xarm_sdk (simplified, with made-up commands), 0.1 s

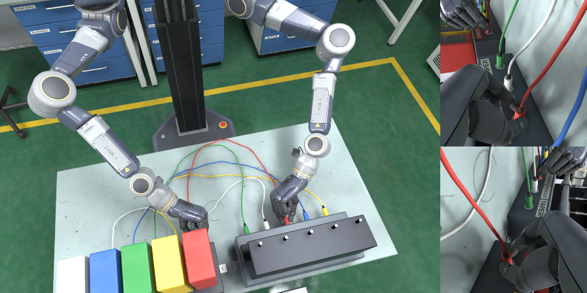R 689 -74 48, 77 0 -64, 0 100 0, 3, tips 18 35 124, 16 60 125, 7 45 62, -10 43 56, -22 42 51. L 689 192 47, 76 0 -65, 0 100 0, 3, tips 17 -34 124, 16 -59 126, 7 -45 63, -10 -43 56, -22 -42 51. Base. Camera 878 -52 943, -46 11 -88, 22 97 0
right.set_servo_cartesian([688.8, -74.3, 48.0, -179.7, 49.9, -180.0])
right.set_gripper_position(22)
right.move_thumb(18.3, 35.2, 123.7)
right.move_index(16.2, 60.0, 125.2)
right.move_middle(6.9, 45.5, 62.4)
right.move_ring(-10.3, 42.8, 55.8)
right.move_little(-22.0, 41.8, 51.0)
left.set_servo_cartesian([688.5, 192.3, 46.9, -179.8, 49.7, 180.0])
left.set_gripper_position(24)
left.move_thumb(16.6, -34.1, 124.1)
left.move_index(15.8, -59.2, 126.2)
left.move_middle(6.7, -44.5, 63.1)
left.move_ring(-10.0, -43.0, 56.3)
left.move_little(-22.1, -42.2, 50.8)
base.move(0.0, 0.0, 0.0)

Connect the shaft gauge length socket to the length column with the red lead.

right.set_servo_cartesian([688.2, -74.3, 51.6, -179.6, 50.0, -180.1])
right.set_gripper_position(47)
right.move_thumb(18.3, 33.2, 123.7)
right.move_index(16.2, 63.0, 125.2)
right.move_middle(6.8, 45.0, 62.6)
right.move_ring(-10.3, 42.6, 55.8)
right.move_little(-21.4, 41.0, 51.3)
left.set_servo_cartesian([687.7, 192.5, 51.3, -179.9, 49.9, 180.1])
left.set_gripper_position(55)
left.move_thumb(16.6, -31.1, 123.1)
left.move_index(15.8, -62.2, 125.2)
left.move_middle(6.6, -44.5, 63.0)
left.move_ring(-10.0, -43.1, 56.7)
left.move_little(-21.6, -41.7, 51.2)
base.move(0.3, 0.0, 0.0)
